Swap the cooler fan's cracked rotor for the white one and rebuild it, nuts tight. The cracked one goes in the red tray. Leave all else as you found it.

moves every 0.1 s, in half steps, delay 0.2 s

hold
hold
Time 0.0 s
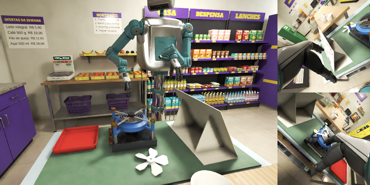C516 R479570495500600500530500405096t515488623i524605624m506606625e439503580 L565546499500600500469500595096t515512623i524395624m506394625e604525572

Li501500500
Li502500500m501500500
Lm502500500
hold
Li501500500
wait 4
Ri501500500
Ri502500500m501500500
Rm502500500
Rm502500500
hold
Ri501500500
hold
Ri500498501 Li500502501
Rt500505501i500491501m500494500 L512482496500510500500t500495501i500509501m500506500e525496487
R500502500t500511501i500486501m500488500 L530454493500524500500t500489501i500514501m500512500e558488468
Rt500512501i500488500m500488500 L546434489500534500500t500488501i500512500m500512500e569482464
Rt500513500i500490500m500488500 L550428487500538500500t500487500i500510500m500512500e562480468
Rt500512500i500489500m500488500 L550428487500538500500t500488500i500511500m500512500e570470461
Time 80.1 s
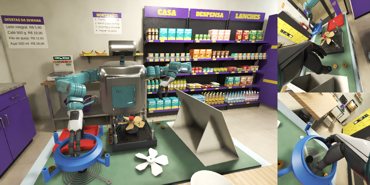C516 R439596376499600503518503402096t513491624i523616619m503615624e389549456 L541573476500600500568500573042t515482624i524425625m507425625e600534551

R502560500500498500500
R500540502
R500518500
hold
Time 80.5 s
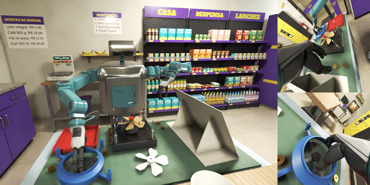C516 R439612376499600502520502402096t513491624i524616619m503616624e390555456 L542573476500600500568500573042t515482624i524425625m507425625e600534551

hold
hold
R500508502t502497500i500479507m503488501
Rt503508501i500474507m503482501
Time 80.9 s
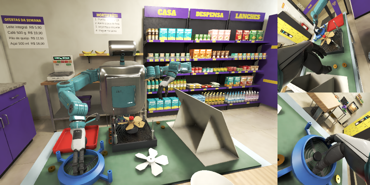C516 R439612376500600500520500402096t512491624i524616618m503616624e389555456 L541573476500600500568500573042t515482624i524425625m507425625e600534551

Rt502511501i500472506m503481501
R500494502t501512500i500484501m501488500
R500466502t500510500i500488500m500489500
R500438500500498500500t500510500i500490500m500488500
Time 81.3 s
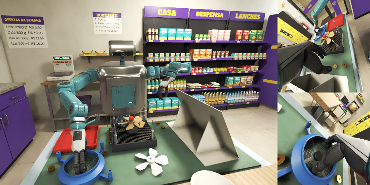C516 R439613376499600502520502402078t515499625i524589625m506597625e390555456 L542573476500600500568500573042t515482624i524425625m507425625e600534551

R500414500500496500500t500510500i500495500m500488500
R500400502500494500500t500509500i500496500m500488500
R503396505500492500500t500504500i500496500m500497500e494448499
R512398513500492500500t501519497i499488498m500491498
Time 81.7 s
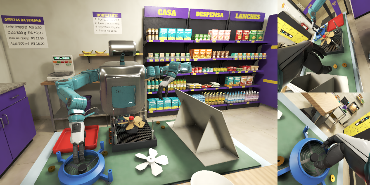C516 R439599376500600502522502402054t515511624i524578625m506582625e388548456 L541573476500600500568500573042t515482624i524425625m507425625e600534551

R526414530500492500500t500502500i501500500m500497500
R542434550500492500500t500507499i500499500m500494499
R556462565500492500500t500494501i500506501m500502501
R564484575500492500500
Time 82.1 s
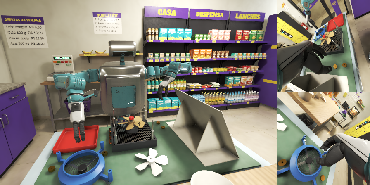C516 R443579381499600501528501404037t515522624i524572625m506575625e386539456 L542573476500600500568500573042t515482624i524425625m507425625e600535551

R567496580500492500500i500503500e500488502
R569500580500494500500t500498500
R569502580502494498500
R569502580502492498500
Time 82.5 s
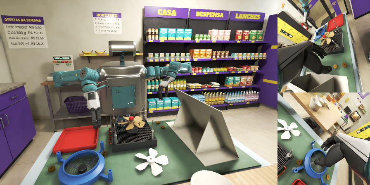C516 R456576397499600500533500406043t515518624i524576625m506577625e386537457 L541573476500600500568500573042t515482624i524425625m507425625e600534551

R569500580500492500500
R568500582500492500500
R569500580500494500500e542486493
R567502578500494500500
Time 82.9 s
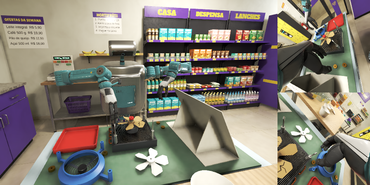C516 R471576414499600500538500408044t515517624i524576625m506577625e392537455 L541573476500600500568500573042t515482624i524425625m507425625e600534551

R564502575500494500500
R557506567500494500500
R541522548500494498500
R525540528502494498500
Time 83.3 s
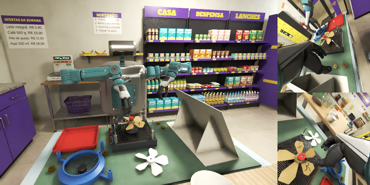C516 R485576431500600499542500409044t515517624i524576625m506577625e402535454 L542573476500600500568500573042t515482624i524425625m507425625e600535551

R510546512
R501542504500498500500
R500526500e498506500
Re498498500
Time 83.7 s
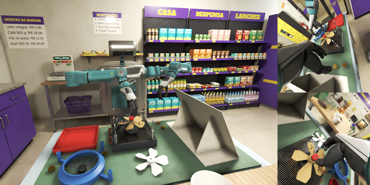C516 R490584436500600500545500411044t515517624i524576625m506577625e405540454 L541573476500600500568500573042t515482624i524425625m507425625e600535551

hold
hold
hold
hold
